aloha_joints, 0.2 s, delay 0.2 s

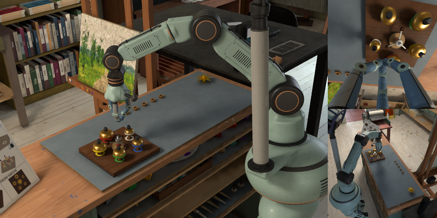R joints -42 39 72 -5 64 -25, 449 402 1033, 1 0 -100, 36 93 0, 0, tips 0 -7 146, 6 4 147, -6 4 147. Torso joints 302. Base. Camera -750 1224 1877, 65 -58 -49, -67 -74 -3
[-0.734, 0.675, 1.259, -0.086, 1.124, -0.430, 0.00, 0.000, -0.007, 0.146, 0.006, 0.004, 0.147, -0.006, 0.004, 0.147, 0.302, 0.000, 0.000, 0.000]

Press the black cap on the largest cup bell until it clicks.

[-0.749, 0.854, 0.965, -0.083, 1.238, -0.424, 0.00, 0.000, -0.001, 0.144, -0.001, 0.000, 0.143, 0.002, -0.001, 0.143, 0.302, 0.000, 0.000, 0.000]
